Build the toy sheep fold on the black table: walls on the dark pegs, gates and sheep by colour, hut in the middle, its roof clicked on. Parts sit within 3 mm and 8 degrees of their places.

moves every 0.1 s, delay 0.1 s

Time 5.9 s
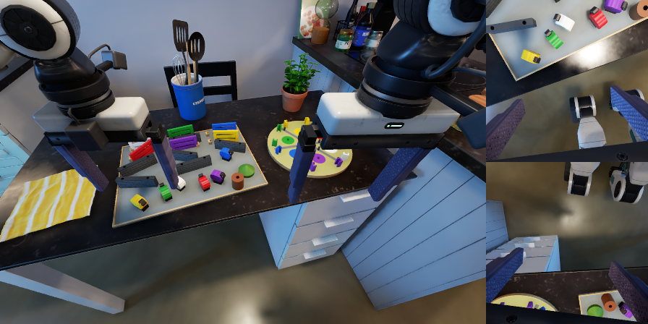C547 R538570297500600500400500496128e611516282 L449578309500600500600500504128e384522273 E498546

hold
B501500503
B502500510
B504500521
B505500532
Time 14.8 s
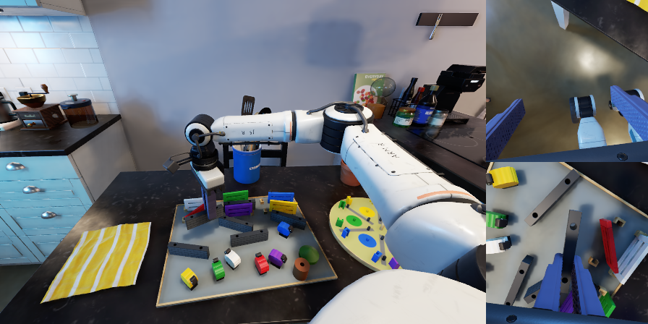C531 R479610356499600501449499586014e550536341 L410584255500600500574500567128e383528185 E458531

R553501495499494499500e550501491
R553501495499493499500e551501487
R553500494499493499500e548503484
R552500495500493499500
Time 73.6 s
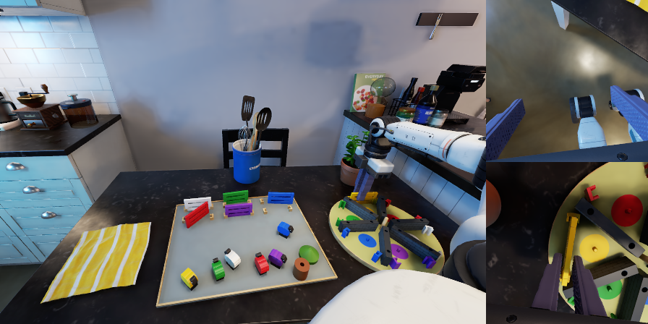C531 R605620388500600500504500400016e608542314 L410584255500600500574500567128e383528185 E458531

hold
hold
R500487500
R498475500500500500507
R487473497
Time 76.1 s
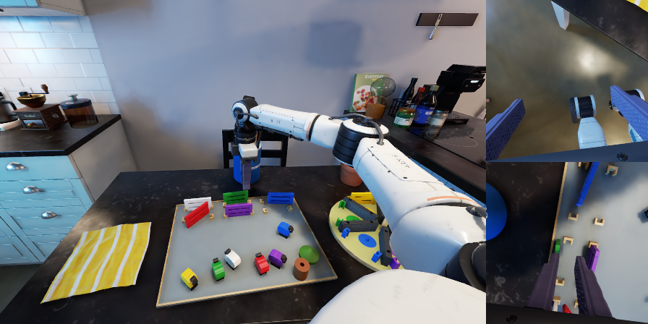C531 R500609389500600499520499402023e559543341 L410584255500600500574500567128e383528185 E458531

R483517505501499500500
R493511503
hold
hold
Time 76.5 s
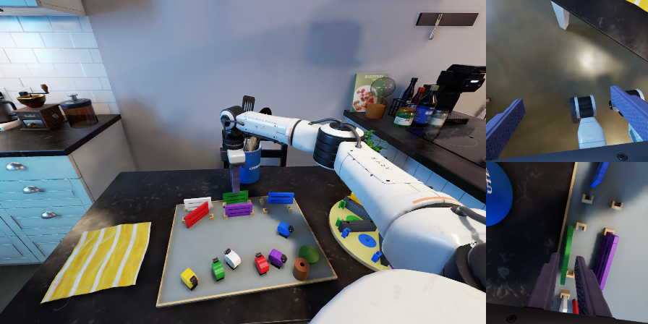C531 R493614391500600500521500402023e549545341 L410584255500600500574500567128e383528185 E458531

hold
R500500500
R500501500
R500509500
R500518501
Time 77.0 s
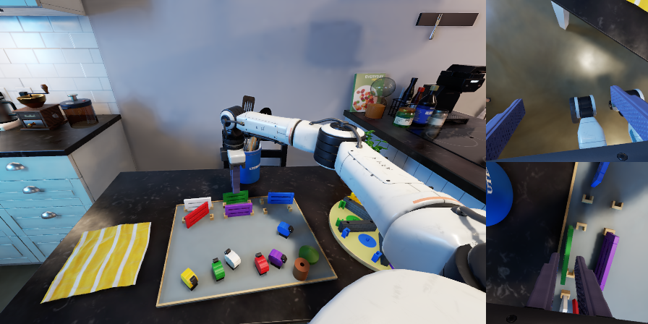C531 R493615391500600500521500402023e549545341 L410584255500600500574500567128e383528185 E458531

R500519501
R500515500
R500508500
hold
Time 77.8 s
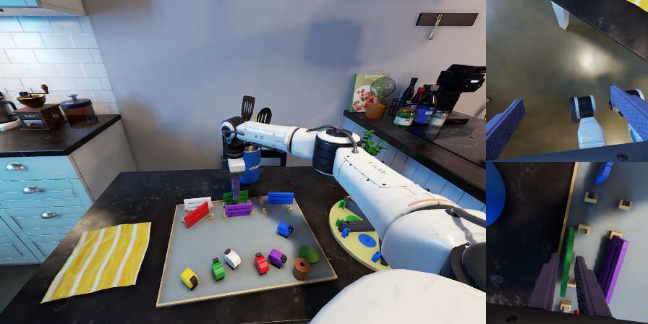C531 R493622391500600500520500402023e549549341 L410584255500600500574500567128e383528185 E458531

hold
hold
hold
R500486500
R501472500499499501500
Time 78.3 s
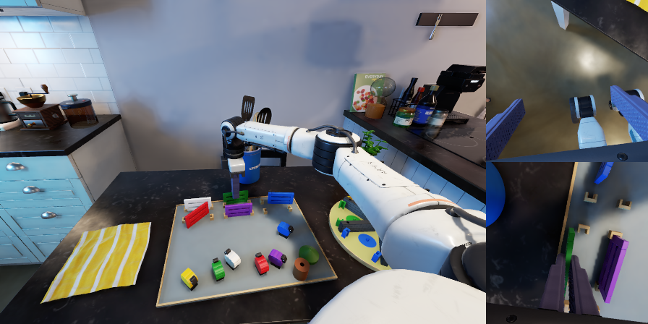C531 R493622391500600500520500402006e549549341 L410584255500600500574500567128e383528185 E458531

R506465498499498501500
R513467496499497500500
R525475493499494500500e527487499
R537484490498491501500
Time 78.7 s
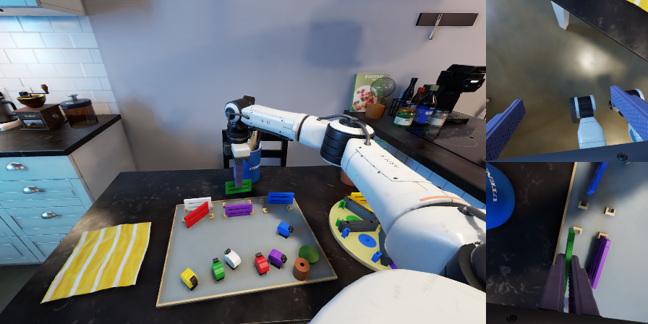C531 R497608390499600499524499403006e553544341 L410584255500600500574500567128e383528185 E458531

R546492488498488501500
R550497488499486501500
R550499487499485500500
R551499487498485500500
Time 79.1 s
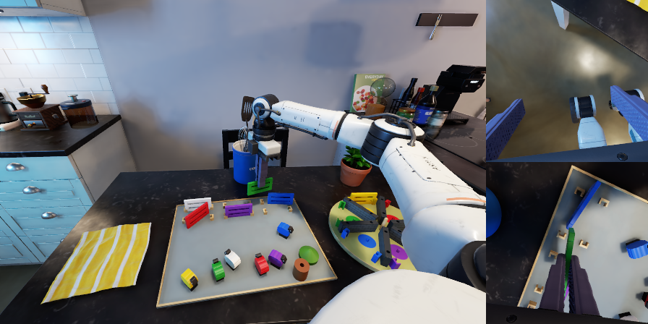C531 R515605386498600498539499408006e572542338 L410585254500600500574500567128e383529185 E458531

R551499488498485501500
R551500488499485501500
R551500488499485501500
R551499489499485501500
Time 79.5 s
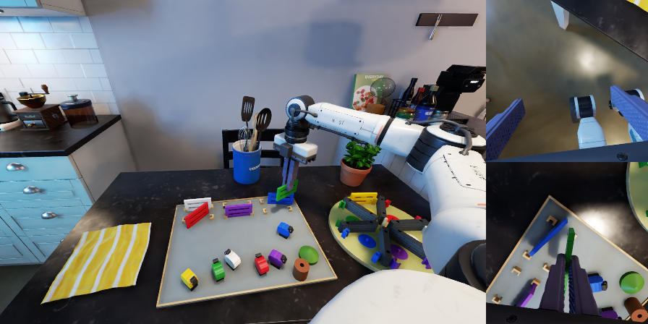C531 R540605380498600496562499421006e591542329 L410585255500600500574500567128e383529185 E458531

R551499490499485501500
R551499490499485501500
R551499490499486501500e525501475
R551501491499486500500e522502476
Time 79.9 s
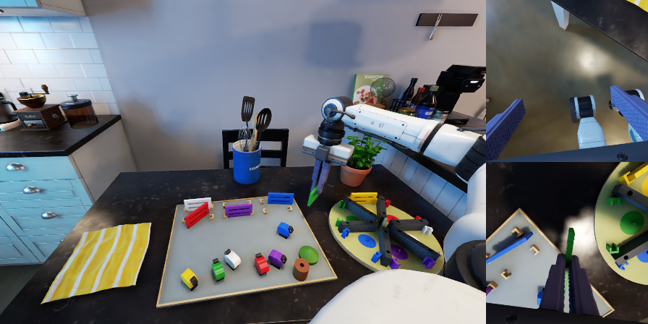C531 R563604375496600494578499437006e605541318 L410585255500600500574500567128e383529185 E458531

R547506492499487500500e518502479
R540511495500490501500e514501483
R527517497500494501500e508501489
R514518498499497500500
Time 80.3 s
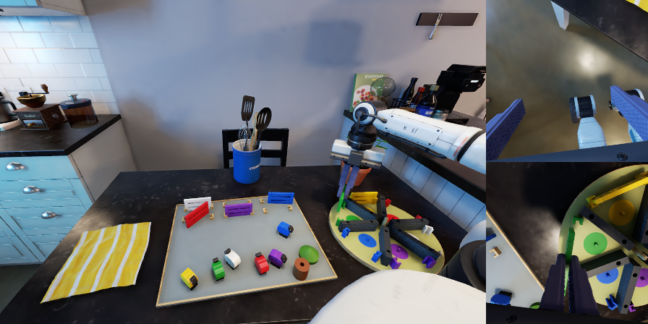C531 R582607372496600493587500451006e612542308 L410584255500600500574500567128e383528185 E458531

R505512499
R501504500500499500500
hold
hold
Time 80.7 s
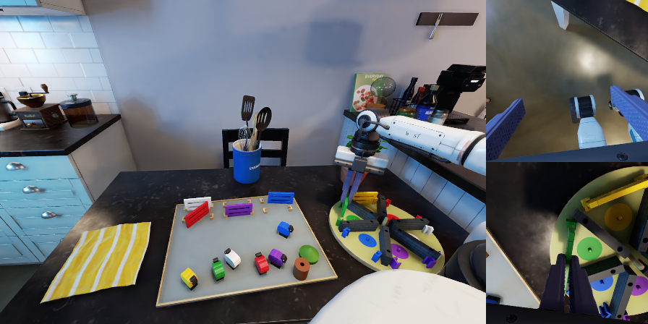C531 R584611372496600492589500453006e613542307 L410584255500600500574500567128e383528185 E458531

R499503501
R499506501
R500506502
R502504503
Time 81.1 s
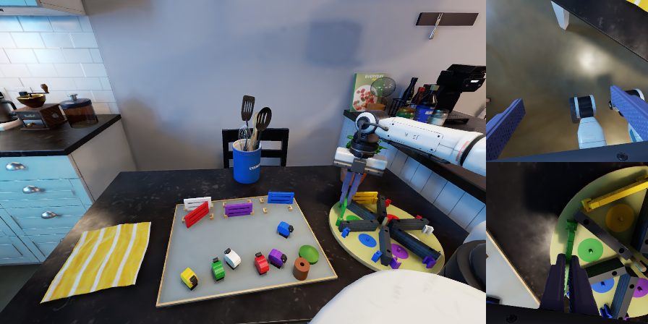C531 R584613372496600492589500454006e613541307 L410584255500600500574500567128e383528185 E458531

R501505502501500499500
R500506500502500499500
R500509499505500497500
R499512498507500497500
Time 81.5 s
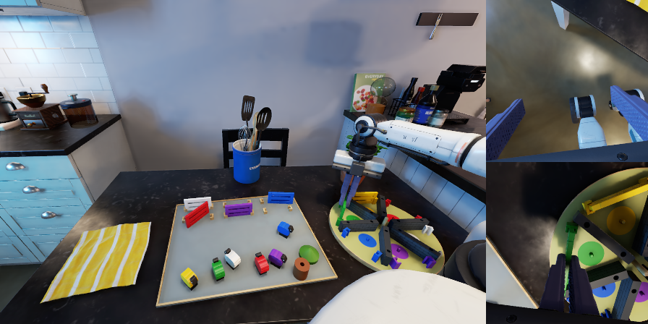C531 R584615373497600494589500454006e613541307 L410584255500600500574500567128e383528185 E458531

R499513498505500498500
R500512499
R500508500
hold
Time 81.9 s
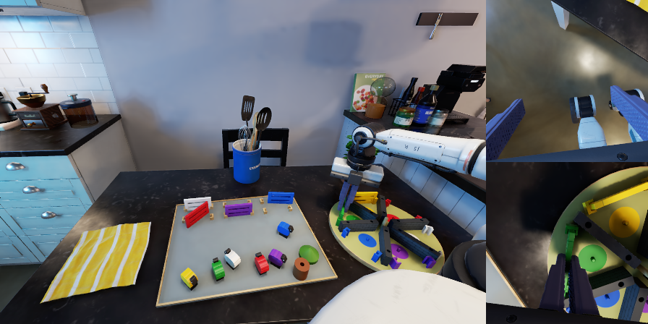C531 R584620372500600500589500454007e615541305 L410584255500600500574500567128e383528185 E458531

hold
R500502500500500500510
R500501500
hold
R500500500
hold
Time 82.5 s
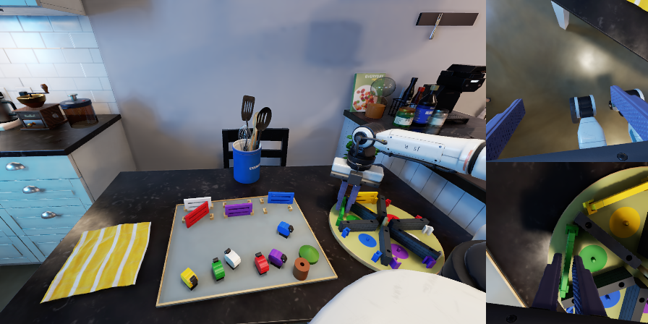C531 R584620372500600500589500454016e615541304 L410584255500600500574500567128e383528185 E458531

hold
hold
hold
R499487500
R497475500500501500507
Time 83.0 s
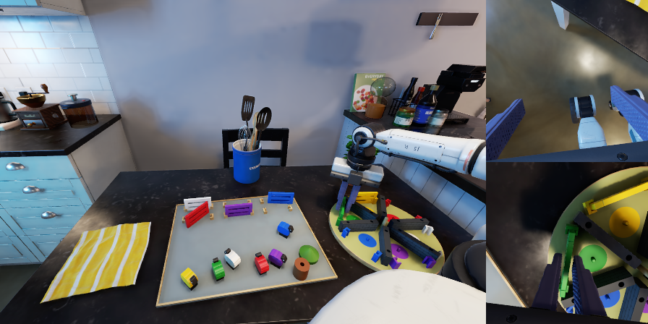C531 R584619372500600500589500454016e615541304 L410584255500600500574500567128e383528185 E458531

R487473501500502500500
R474478502500504500500
R461486504499507500500
R452492504499509500500
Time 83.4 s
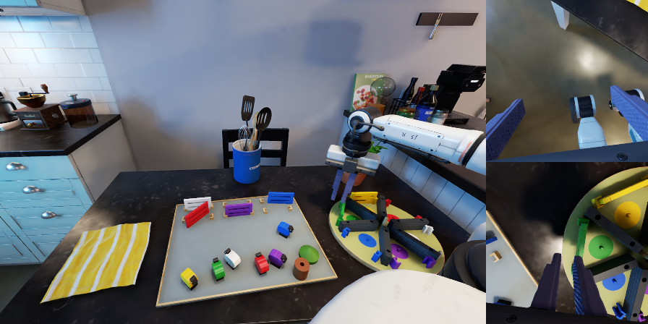C531 R576609373500600501586500449024e614541306 L410584255500600500574500567128e383528185 E458531

R448497504500510500500
R447499504500511500500
R447500504500512500500
R447500504500512500500
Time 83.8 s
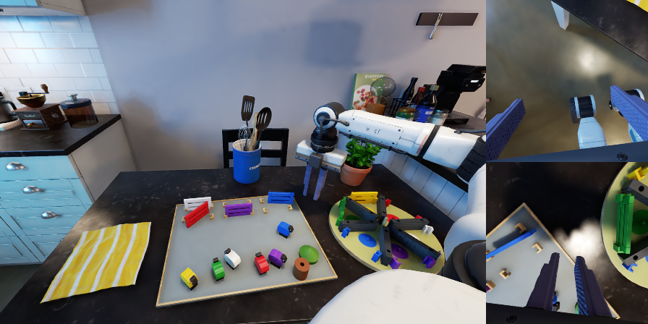C531 R553607375500600500577500436023e605542317 L410584255500600500574500567128e383528185 E458531

R447500505500513500500e469500527
R447500505500513501500e466497525 Le500498499
R447500505500513501500
R447499504501514500500
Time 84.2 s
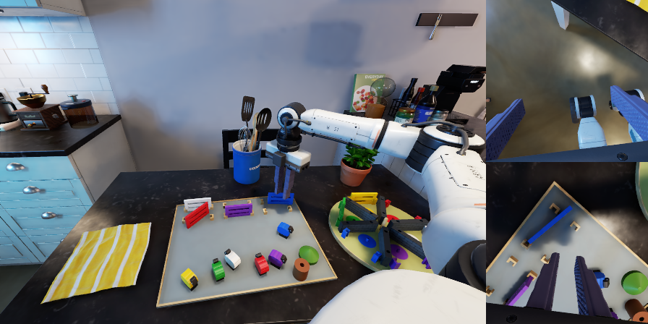C531 R529608377500600500563500423023e591542329 L410584254500600500574500567128e383528185 E458531

R447500504501514500500
R447500505500513501500
R447500505500513501500
R447500504501513500500
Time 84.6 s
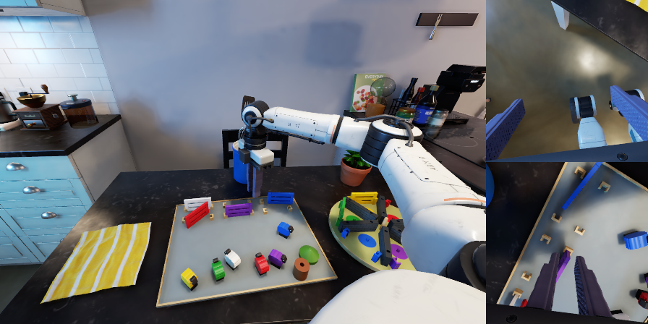C531 R506608378500600499546499411023e572542338 L410584255500600500574500567128e383528185 E458531

R447499504501512500500
R447499505501512501500
R447500505500511501500
R448501504500510500500
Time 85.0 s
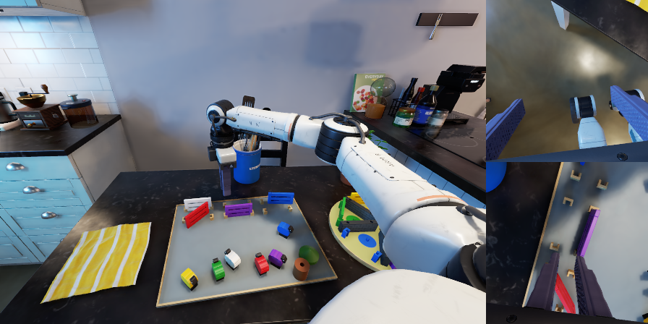C531 R485607380500600500530500405023e550543341 L410584255500600500574500567128e383528185 E458531

R451505504501509500500
R457510504501508500500
R470515503501505501500
R482517502501502501500
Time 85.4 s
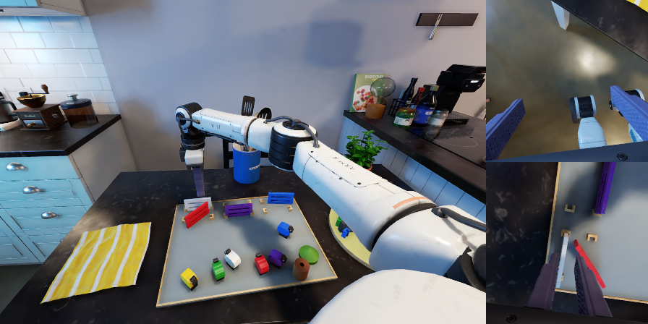C531 R462610381501600499515499401023e524543338 L410584255500600500574500567128e383528185 E458531

R493512503501501500500
hold
hold
hold
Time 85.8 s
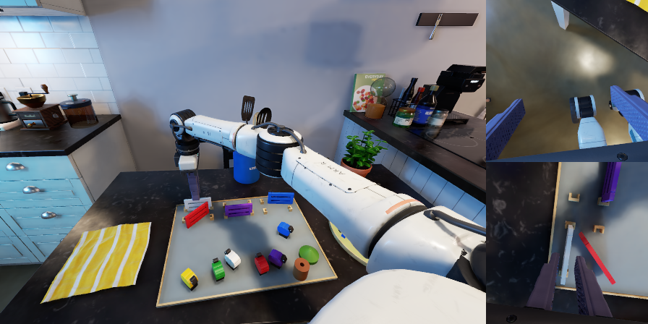C531 R459615382501600500514500401023e517545335 L410584255500600500574500567128e383528185 E458531

hold
R501509500
R501518501
R501520501
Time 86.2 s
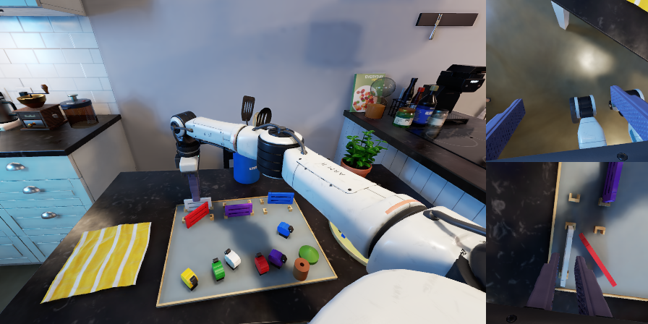C531 R459616382500600500514500401023e518546335 L410584255500600500574500567128e383528185 E458531

R500515500
R499508500
R500503500
hold
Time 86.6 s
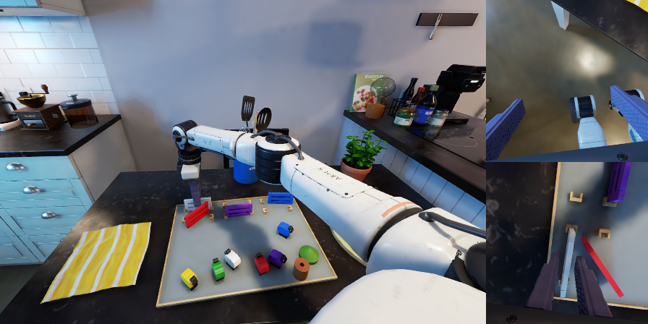C531 R460623382500600500514500401023e517549334 L410584255500600500574500567128e383528185 E458531

R500500500500500500477
hold
hold
hold
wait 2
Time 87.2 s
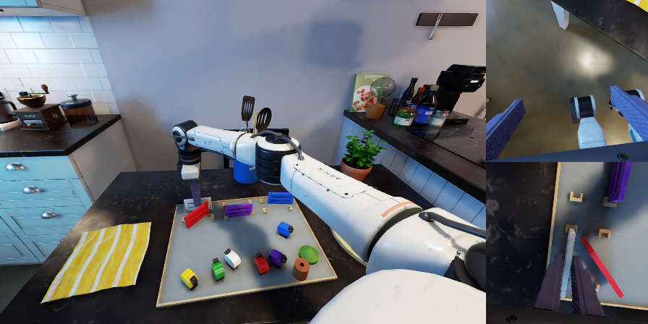C531 R460623382500600500514500401007e517549334 L410584255500600500574500567128e383528185 E458531

hold
hold
R500485500
R501469500500500501500
R504461499499500501500
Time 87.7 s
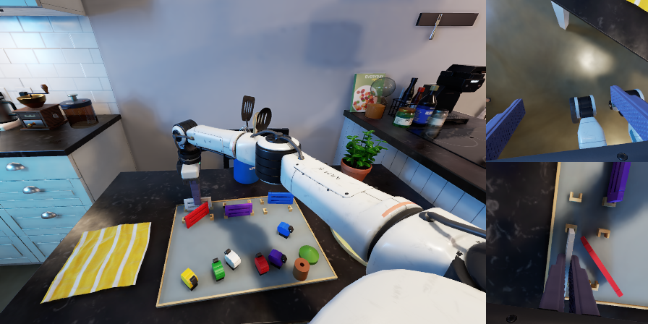C531 R460622382501600500514500401006e518548335 L410584255500600500574500567128e383528185 E458531

R511462497
R525471494499498500500
R539482492499496500500
R549492490499495500500
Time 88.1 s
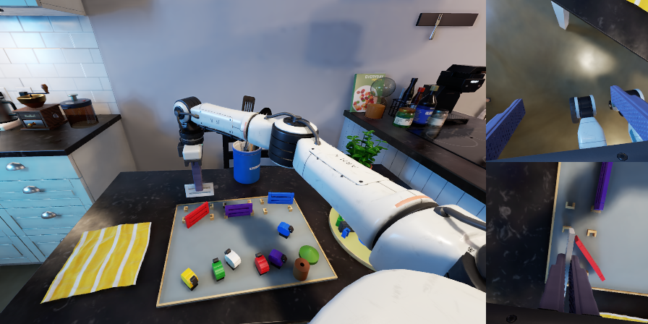C531 R465605381500600500515500401006e527541338 L410584255500600500574500567128e383528185 E458531

R553497488499494500500e563498505
R554500487498493500500
R555501487498493500500
R555502487498492500500
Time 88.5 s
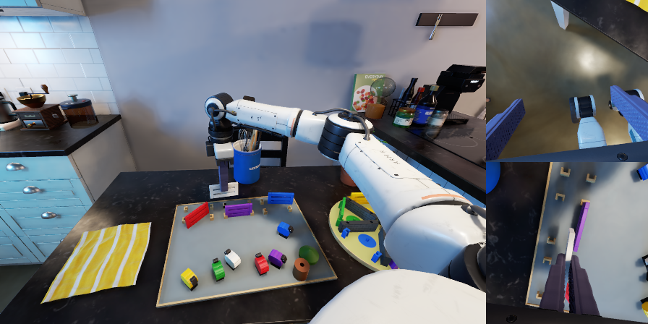C531 R487602376499600499524500403006e554541341 L410584255500600500574500567128e383528185 E458531

R555501488499491500500
R555500488499491500500
R555500488498490500500
R555501488498490500500
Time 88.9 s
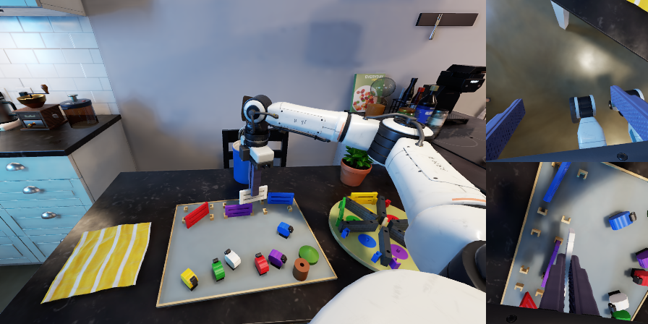C531 R511603371498600498536499407006e578541336 L410584255500600500574500567128e383528185 E458531

R554501488499490500500
R554500488499490500500
R554500488499490500500
R554500488499490500500
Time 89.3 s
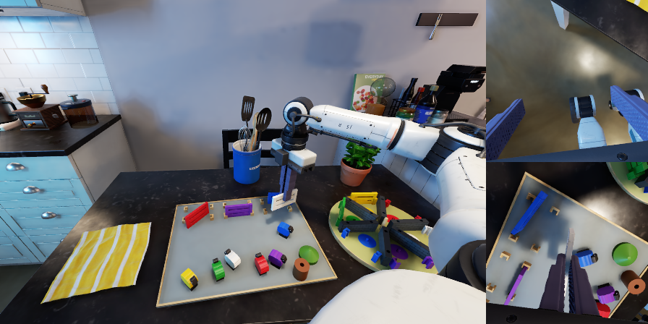C531 R535603366498600497550498414006e598542324 L410584255500600500574500567128e383528185 E458531

R554500488499490500500e533501465
R554500488499489501500e529503464
R554500488500489501500e526503464
R554500489500490500500e522501465
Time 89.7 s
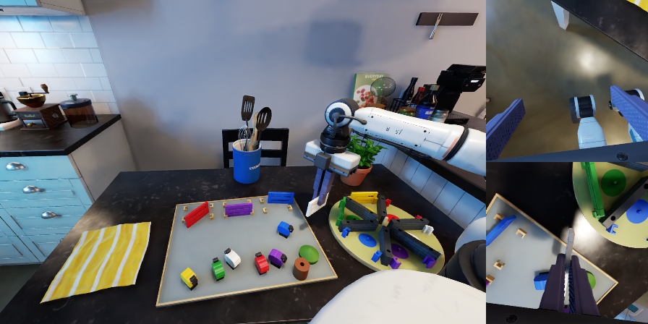C531 R559602361497600495563498423006e612541309 L410584255500600500574500567128e383528185 E458531

R554500489500490500500e519501466
R555500488499490500500e514502467
R554500488499491500500e512502470
R554500489500491500500e509501473
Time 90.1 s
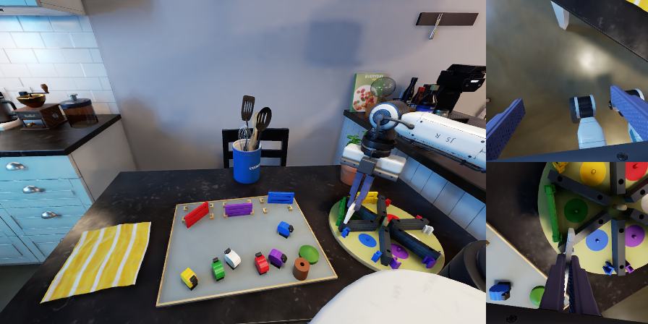C531 R584602356497600495575499433006e621542293 L410584255500600500574500567128e383528185 E458531

R554500489500491500500e508500474
R554500488499492500500e506500476
R554500488499492500500e504500482
R554500489500493500500e503500485
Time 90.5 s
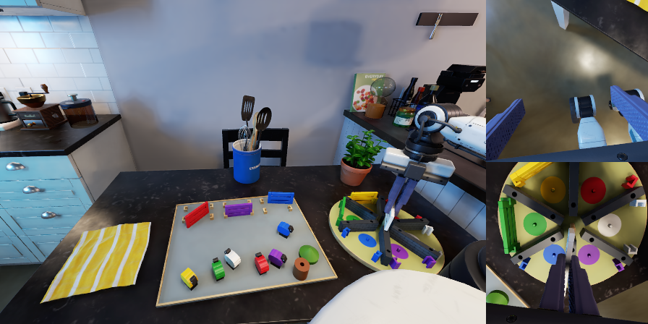C531 R607602351496600494582499443006e624543281 L410584255500600500574500567128e383528185 E458531

R553502489500494500500
R549508489500495500500
R541514491500496500500
R526519494
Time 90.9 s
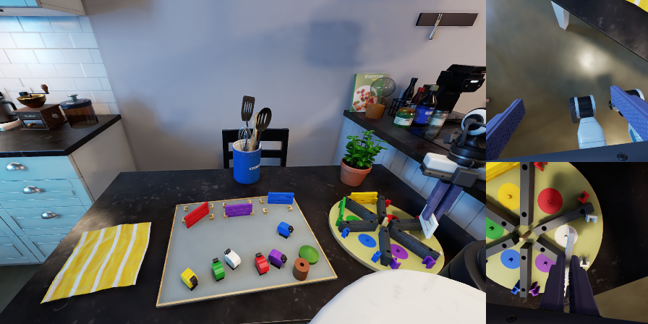C531 R630604346496600493587500451006e625543276 L410584255500600500574500567128e383528185 E458531

R512521498500499499500e500507501
R504513500499499499500
R500504500
hold
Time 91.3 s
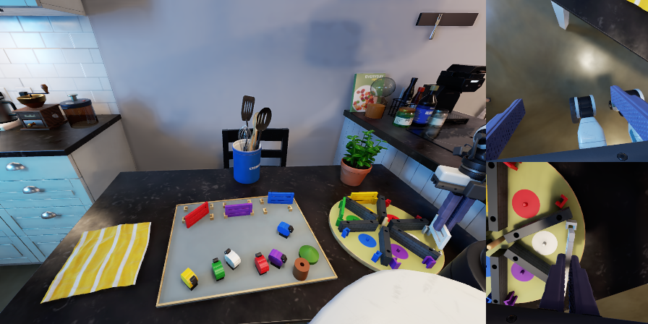C531 R638611344496600492588500453006e625544276 L410584254500600500574500567128e383528185 E458531

hold
R500503500
R500506501
R501506502
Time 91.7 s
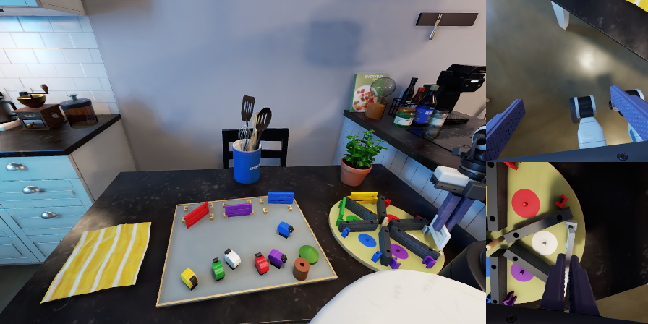C531 R638612344496600492589500453006e625544276 L410584255500600500574500567128e383528185 E458531

R501504503501500500500
R501504502
R500506500502500499500
R499510499505500497500
